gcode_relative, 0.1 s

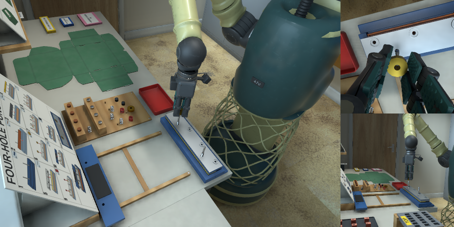R 591 -90 128, 0 0 -100, 70 71 0, 25. Base. Camera 1132 301 756, -55 -45 -70, -70 71 11

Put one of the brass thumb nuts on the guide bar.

G91 G1 X0.1 Y-0.1 Z-5.7 A0.0 B0.0 C0.0 S15.9
